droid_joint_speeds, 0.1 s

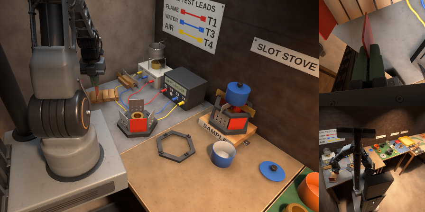R joints -69 22 119 0 39 0, 198 366 993, 0 0 -100, 93 -36 0, 1. Torso joints 580. Base. Camera 88 -449 1485, 36 70 -62, 90 -43 4

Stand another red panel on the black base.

[0.58, -0.40, 0.61, 0.07, -0.23, 0.03, 1.00, 0.000, 0.000, 0.000, 0.00]
